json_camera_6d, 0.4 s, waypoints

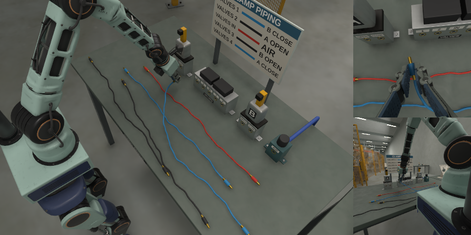R -5 -178 1227, 28 27 92, 75 54 -39, 12. Base. Camera 1008, 0 -59 -81
{"arm": {"position": [-0.005, -0.178, 1.227], "rotation": [0.604, -0.795, 0.049, 0.746, 0.542, -0.387], "gripper": 0.012}, "base": [0.000, 0.000, 0.000]}

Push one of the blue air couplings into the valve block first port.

{"arm": {"position": [0.036, -0.168, 1.273], "rotation": [0.715, -0.699, -0.025, 0.611, 0.642, -0.463], "gripper": 0.000}, "base": [0.000, 0.000, 0.000]}
